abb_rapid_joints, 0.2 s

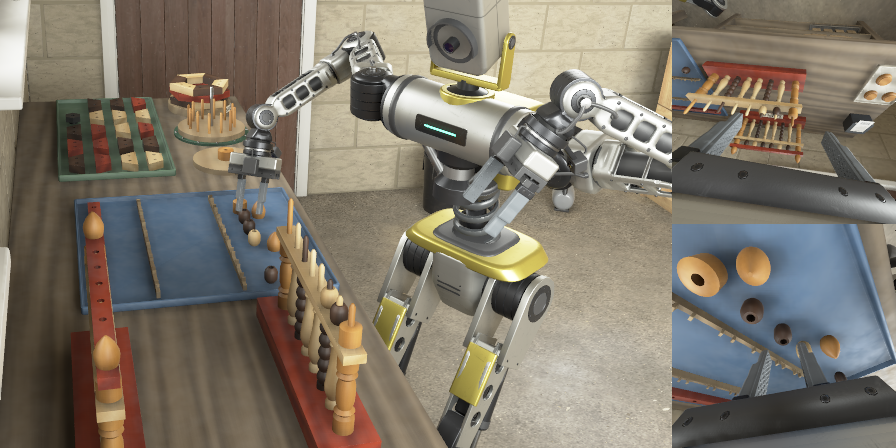R joints 85 138 -116 122 97 -49 -55, 155 -476 71, 32 19 -93, -50 87 0, 37. L joints -16 100 52 121 117 -81 3, 367 274 395, 41 -34 -85, 64 77 0, 110. Torso joints 393. Base. Camera 1392 913 918, -67 -61 -43, -69 72 6
T_ROB_R: MoveAbsJ [84.9,137.5,-115.5,121.8,97.3,-49.1,-54.9], vmax, fine, tool0;
T_ROB_R: g_MoveTo 37.5;
T_ROB_L: MoveAbsJ [-16.4,100.4,52.0,121.4,116.8,-81.3,3.5], vmax, fine, tool0;
T_ROB_L: g_MoveTo 110.0;
Set_torso [392.8];
Set_base [0.0,0.0,0.0];

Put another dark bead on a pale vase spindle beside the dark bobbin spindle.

T_ROB_R: MoveAbsJ [84.9,137.5,-115.6,122.0,96.9,-48.8,-54.6], vmax, fine, tool0;
Set_base [-0.2,0.0,0.0];
